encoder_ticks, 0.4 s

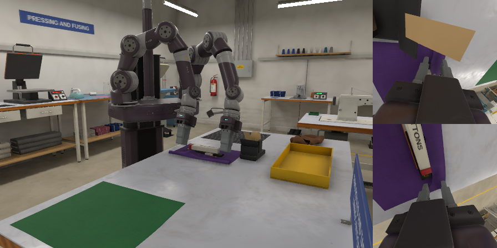R joints -46 17 41 106 -39 29 60, 302 -41 909, 12 -32 -94, 36 -87 34, 32. L joints -12 37 24 90 43 24 -5, 493 35 909, 12 -31 -94, 36 -87 34, 32. Torso joints 743. Base. Camera 1190 -677 1195, -79 59 -19, 60 80 0
1528,2246,2515,3260,1601,2383,2734,32,1913,2467,2326,3067,2542,2322,1994,32,743,0,0,2048

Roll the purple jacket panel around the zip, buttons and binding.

1536,2268,2550,3233,1556,2363,2777,31,1909,2493,2351,3035,2590,2306,1948,32,743,0,0,2048
